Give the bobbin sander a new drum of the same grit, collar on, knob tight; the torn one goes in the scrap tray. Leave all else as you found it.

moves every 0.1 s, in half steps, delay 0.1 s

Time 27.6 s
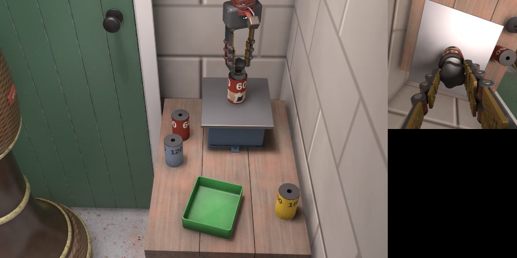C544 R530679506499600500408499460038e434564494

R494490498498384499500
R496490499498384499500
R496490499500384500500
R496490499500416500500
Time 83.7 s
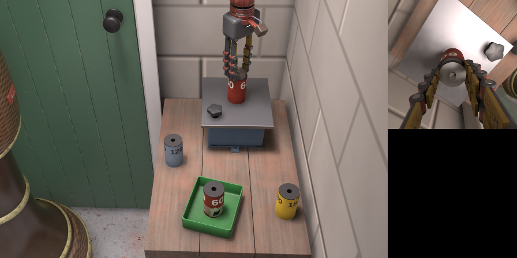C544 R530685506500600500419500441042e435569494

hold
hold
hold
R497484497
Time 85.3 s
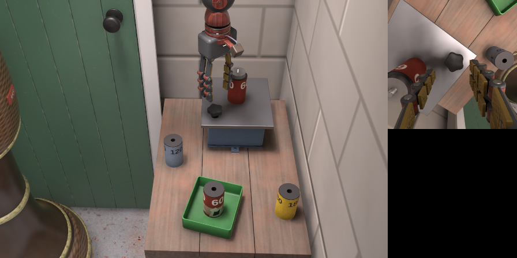C544 R513690488500600500419500441058e429556485

R497510497
hold
hold
R497514500500502500500
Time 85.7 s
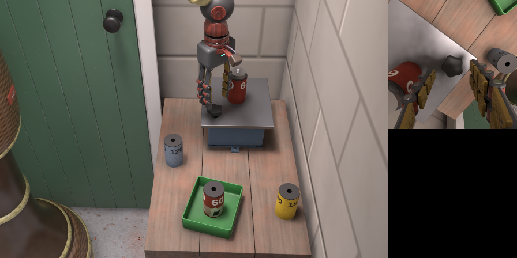C544 R513695488500600500419500441058e430559485

R497532500
R496544499500502500500
R498536499
R496532499
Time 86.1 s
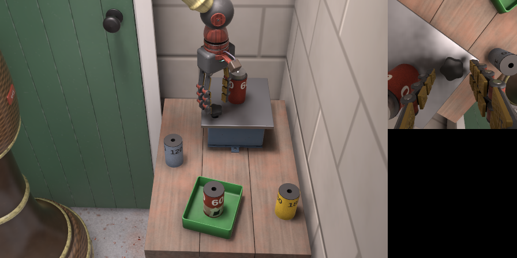C544 R513701488500600500419500442058e431563485

R498526499
R497516497
R498504499
hold
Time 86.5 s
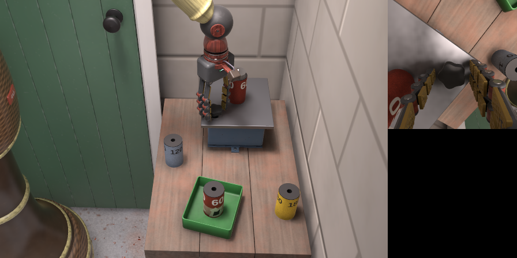C544 R513707488500600500419500442058e433568485

hold
R496496499500500500470
hold
hold
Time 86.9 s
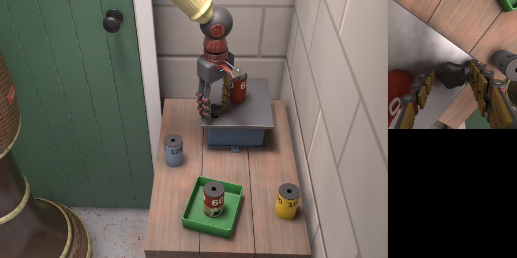C544 R512707488500600500419500442058e433567485

R498496499
hold
hold
hold
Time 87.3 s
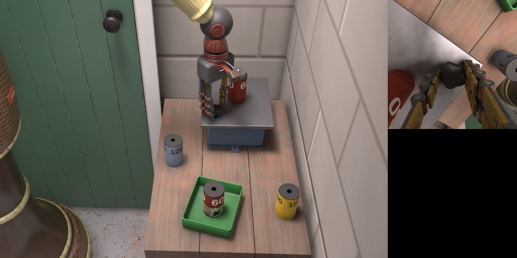C544 R513707488500600500419500442039e433568485

hold
R498492499
R498474499500496500500
R498448499500488500500
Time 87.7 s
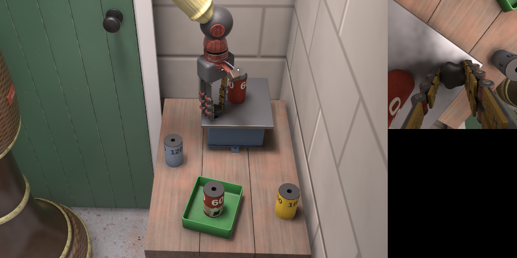C544 R513706488500600500419500442038e433567485

R502418504500472500500
R506400511500456500500
R518392521500444500500
R529394533499440502500
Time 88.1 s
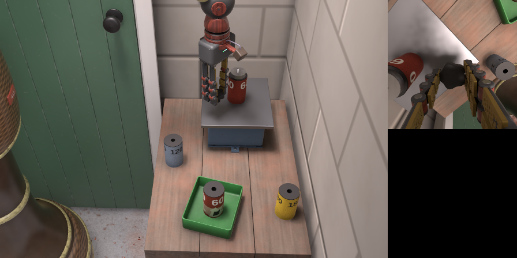C544 R514690489501600500434500425038e430557485

R543406548499438502500
R553422557500440500500
R553454557500448500500
R547480552500458500500
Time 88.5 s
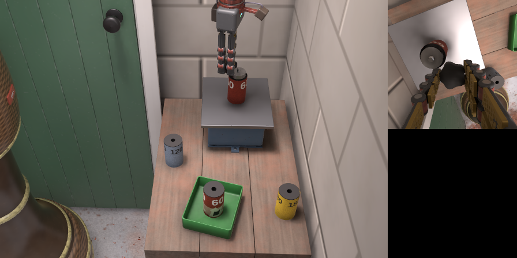C544 R524673500500600500471500404038e429553490

R529508533500470500500
R514520515501482498500
R500516500
R495502496501498498500
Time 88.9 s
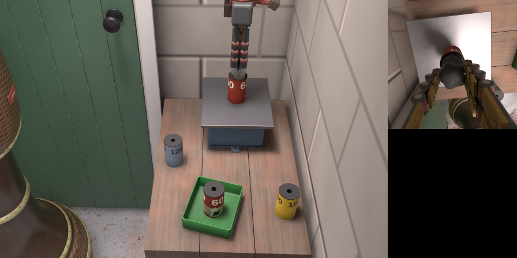C544 R530675506500600500490500401038e433562494

hold
hold
R498498499
hold
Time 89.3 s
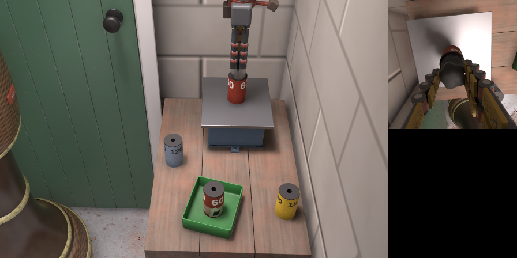C544 R529675506500600500490500400038e433562494

R498498496
R497500497
R497504497
R497508497
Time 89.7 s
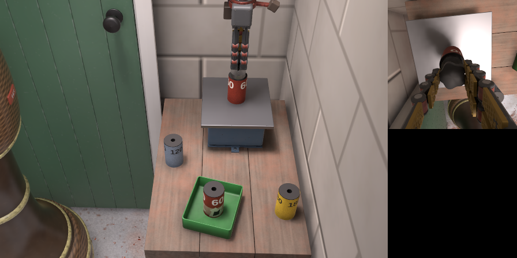C544 R530676506500600500490500400038e433563494

R497508497
R497508497
R497508497
R497506497
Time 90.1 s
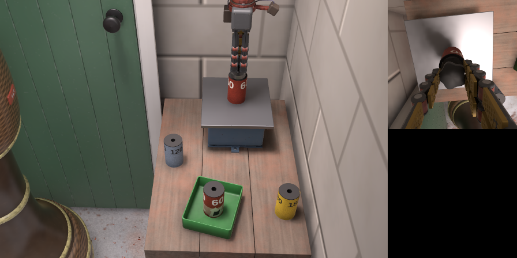C544 R530678506500600500490500400038e434564494

R497496497
hold
hold
hold
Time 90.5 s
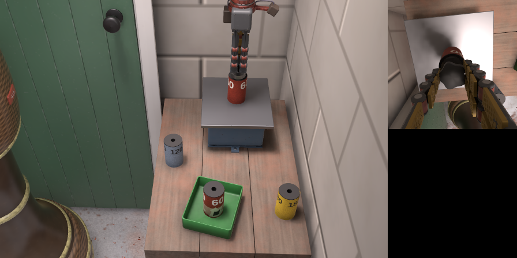C544 R530678506500600500490500400038e434565494

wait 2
R497496497500546500500
R497496497501594498500
R497496497501618498500
R497496497503618500500
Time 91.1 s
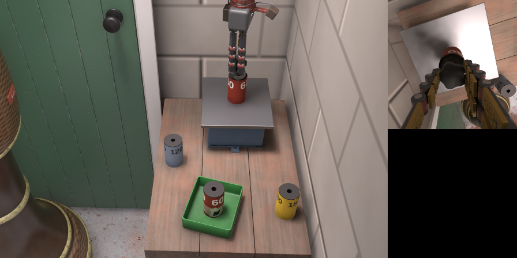C544 R530679506500600500461500408038e434564494

R497496497503618500500
R497496497501618498500
R497496497501620498500
R497496497503620497500
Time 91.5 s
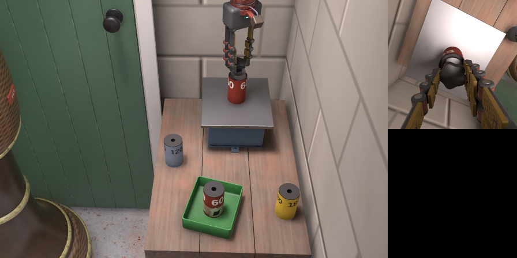C544 R530679506500600499406499467038e434565494

R497496497503618497500
R497498497503618497500
R497498497503620497500
R497498497503620497500
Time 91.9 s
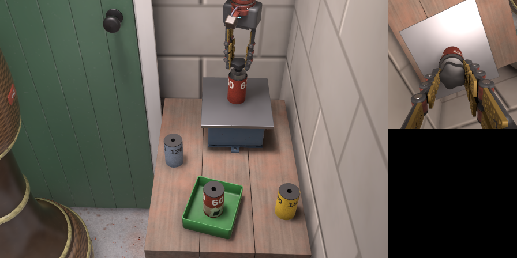C544 R530679506499600500412499548038e434565494

R497498497501618498500
R497498497501618498500
R497498497501620498500
R497498497501620498500
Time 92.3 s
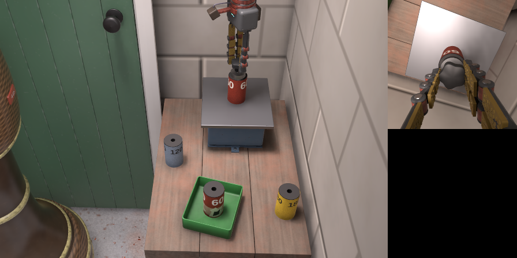C544 R530679506500600500477500597038e434565494

R497498497501618498500
R496498499501618498500
R496498499501620498500
R496498499503620497500
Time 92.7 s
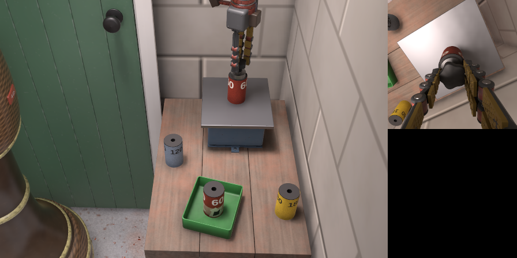C544 R530679506499600500557501582038e434565494

R496498499503618497500
R496498499503618497500
R496498499503618497500
R496498499503620497500
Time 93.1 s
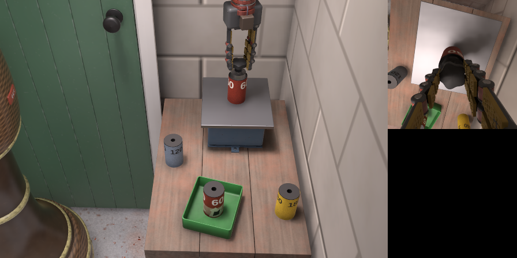C544 R530679506499600500599501513038e434565494

R497498497503620497500
R497498497501620498500
R497498497501618498500
R496498499500610497500
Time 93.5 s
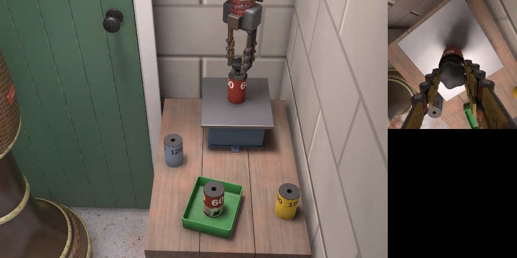C544 R530679506499600500575501434038e434565494

R496498499500572497500
R497498497501530498500
hold
hold
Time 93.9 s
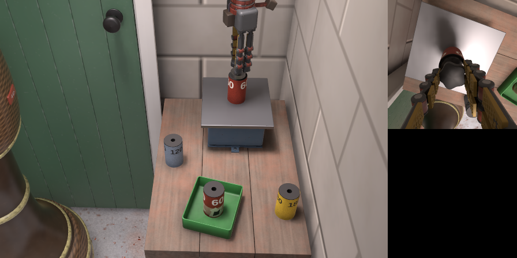C544 R530679506500600500532500405038e434565494

R497498497500500500514
hold
hold
hold
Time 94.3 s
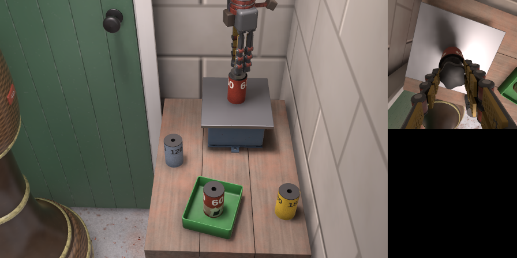C544 R530679506500600500531500405038e434565494

hold
R498496499
hold
hold
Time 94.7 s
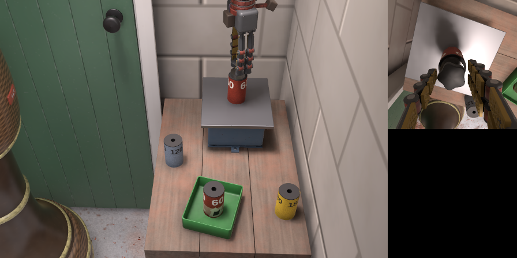C544 R530679506500600500532500405052e434565494

R497494497498492499500
R497494497498454499500
R496496499500410500500
R497496497500386500500
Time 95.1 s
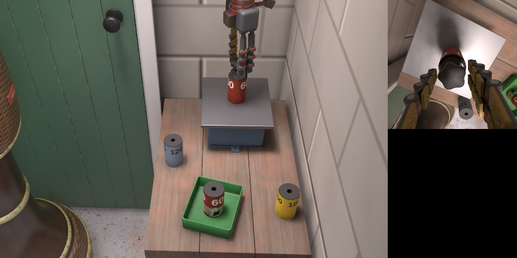C544 R530679506500600500550500414052e434565494

R497496497500382500500
R497496497500382500500
R497496497500382500500
R497496497498382499500
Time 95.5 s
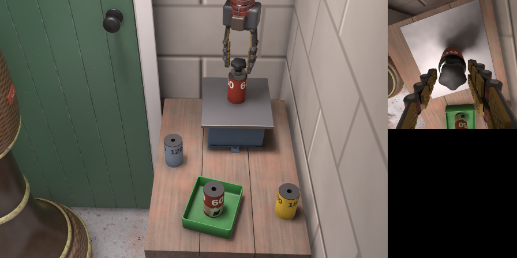C544 R530679506500600500598500479052e434565494

R497494497498380499500
R496496499497380500500
R497494497499382502500
R497496497500382500500
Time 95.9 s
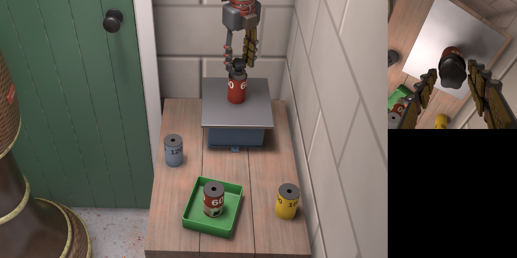C544 R530679506500600500581500559052e434564494

R498496496500382500500
R497496497500382500500
R497496497498382499500
R496496499498380499500
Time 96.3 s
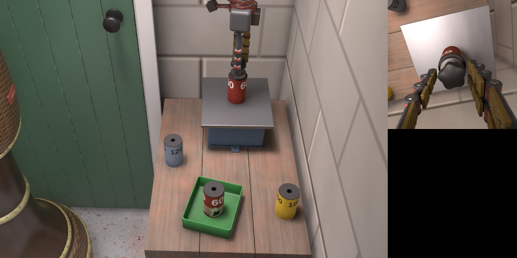C544 R530679506500600500511500599052e434565494

R496496499497380500500
R497494497499382502500
R497496497500382500500
R497496497500382500500
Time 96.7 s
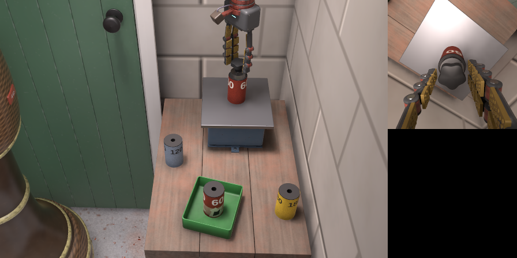C544 R530679506500600500433500574052e434565494

R497496497498382499500
R497496497498382499500
R497496497500382500500
R497496497500380500500
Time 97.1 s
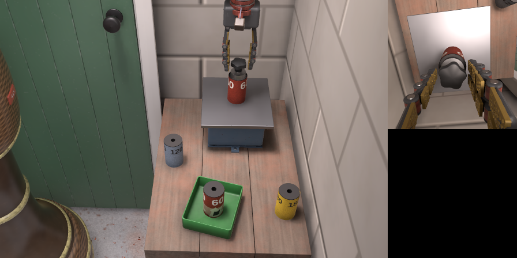C544 R530679506500600500400500500052e434564494

R497496497498388499500
R496496499498428499500
R496494499500472500500
R497494497500496500500
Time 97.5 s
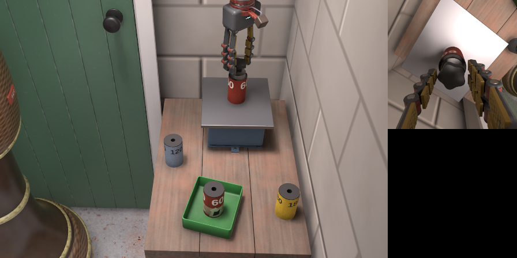C544 R530679506500600500419500441052e434564494

hold
R497498497500500500474
hold
hold
hold
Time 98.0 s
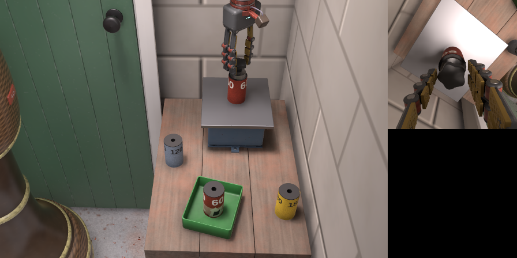C544 R530679506500600500420500440052e434564494

hold
hold
R497496497
hold
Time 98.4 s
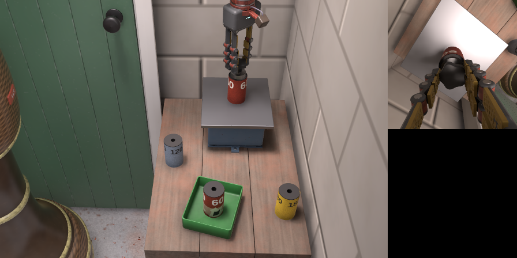C544 R530679506500600500420500440039e434564494

hold
hold
R497496497500508500500
R497496497501546498500
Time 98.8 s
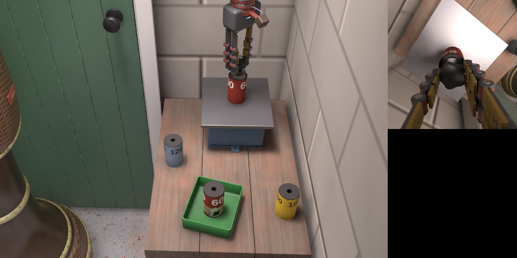C544 R530679506500600500420500440038e434565494

R497496497501590498500
R497496497501614498500
R497496497501618498500
R497496497503618500500
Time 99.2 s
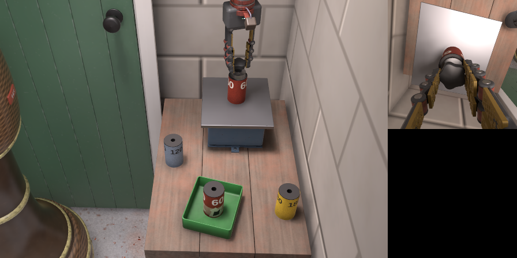C544 R530679506500600500401500488038e434565494

R497496497501620498500
R497496497501620498500
R497496497503618497500
R497496497503618497500
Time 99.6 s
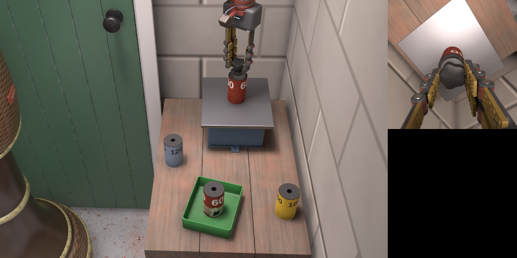C544 R530679506499600500425500566038e434565494

R497496497501620498500
R497496497501620498500
R497496497501618498500
R497496497501618498500
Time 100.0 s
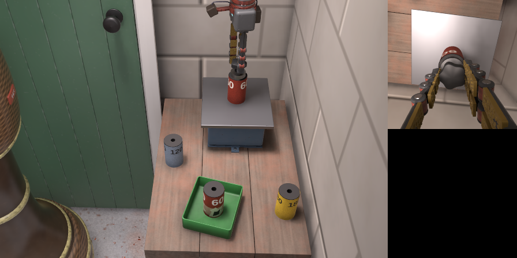C544 R530679506500600500498500600038e434565494

R497496497501618498500
R497496497501620498500
R496496499503620497500
R496496499503620497500
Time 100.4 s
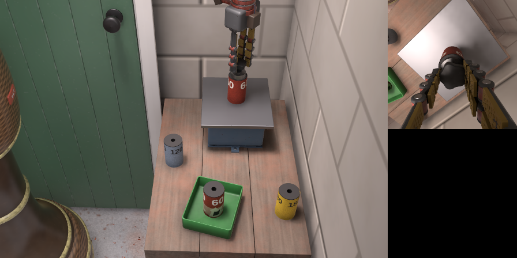C544 R530679506499600500573501568038e434565494

R496496499503618497500
R496496499503618497500
R497496497503618497500
R497496497500620497500
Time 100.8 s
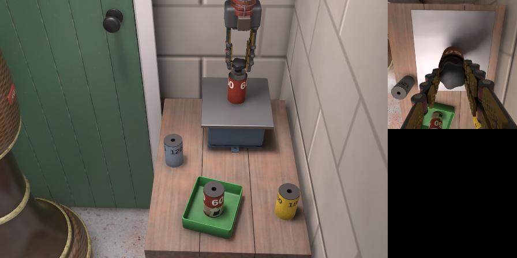C544 R530679506499600500600501492038e434565494

R497496497500620497500
R496496499500618497500
R496496499500610497500
R497496497500572497500
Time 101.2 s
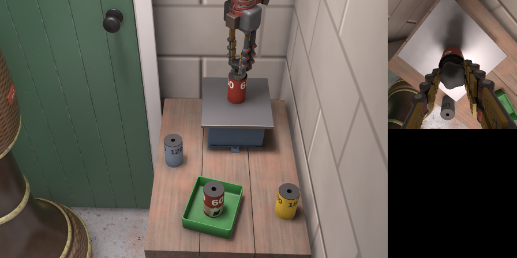C544 R530679506499600500560501420038e434565494

R497496497500530497500
hold
hold
R497496497498500499514
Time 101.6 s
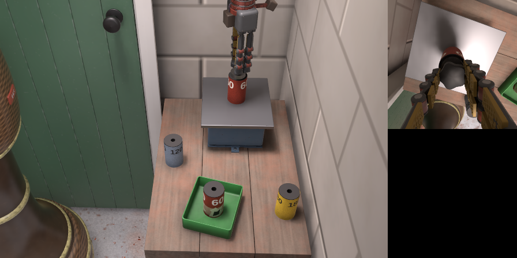C544 R530679506499600500532500405038e434565494

hold
hold
hold
hold
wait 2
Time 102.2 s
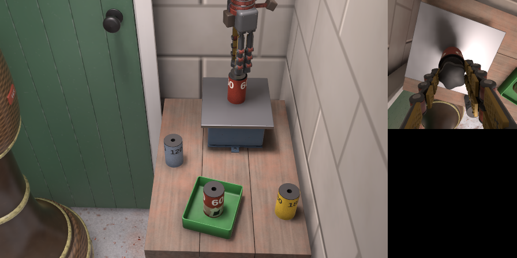C544 R530679506500600500532500405045e434565494

hold
R497496497501492498500
R497496497500454500500
R497494497500412500500
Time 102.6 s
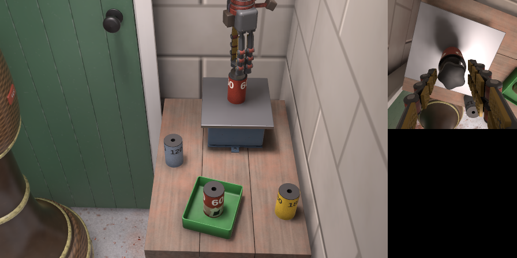C544 R530679506500600500534500406052e434565494

R497496500500386500500
R496496499500382500500
R497496497498382499500
R497494497498382499500
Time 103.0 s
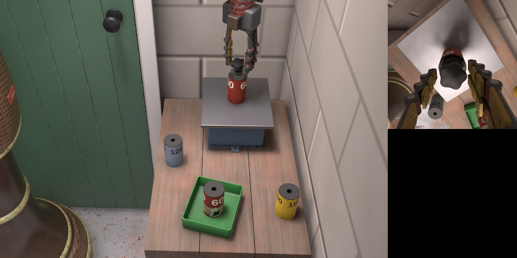C544 R530679506500600500587500450052e434565494

R497496497500380500500
R497496497499380502500
R497496497497382500500
R497496497498382499500
